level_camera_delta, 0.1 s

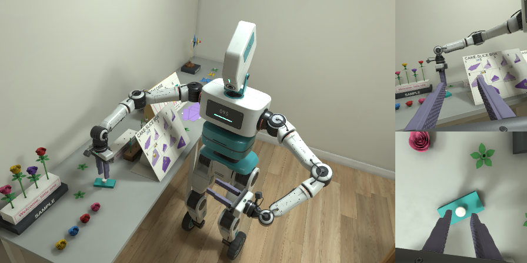R -377 1102 1131, 0 100 1, -80 0 60, 37. L 164 952 949, -83 -7 56, 56 0 83, 64. Base. Camera 1175, 6 57 82, 100 -10 0

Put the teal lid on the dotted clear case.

R501506499500503500500 L500500500 B500500500
